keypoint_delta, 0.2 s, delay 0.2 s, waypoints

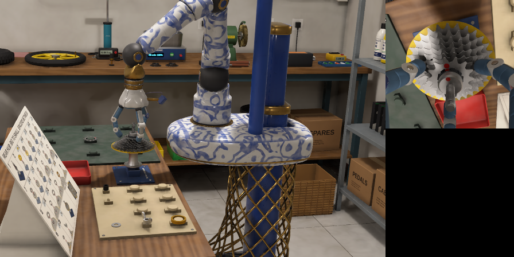R -167 554 1794, 0 100 1, -52 0 -85, 69, tips 0 -42 147, 37 21 147, -36 21 147. Base. Camera 689, 1 28 96, 100 -4 0

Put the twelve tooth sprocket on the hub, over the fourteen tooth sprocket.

R500482501498501494502500501t500501500i499500500m500500500 B500500500
